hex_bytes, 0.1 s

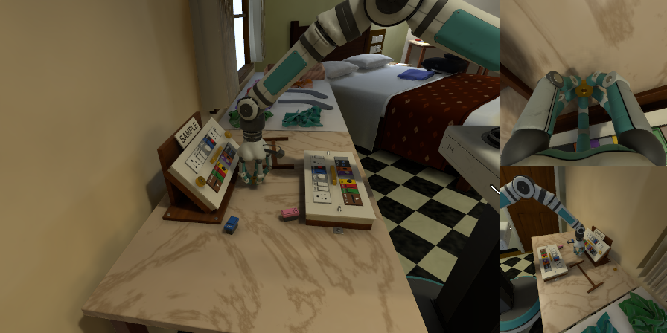R -7 488 747, 0 100 0, -100 0 -6, 24, tips 0 -20 147, 20 -6 147, 13 17 147, -12 16 147, -18 -6 146. Base. Camera 1294, -2 51 86, 100 5 0

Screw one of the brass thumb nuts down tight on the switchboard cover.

7B36CA7687FB7FF708F0D800800800800800800800800800800800800800800800800800800
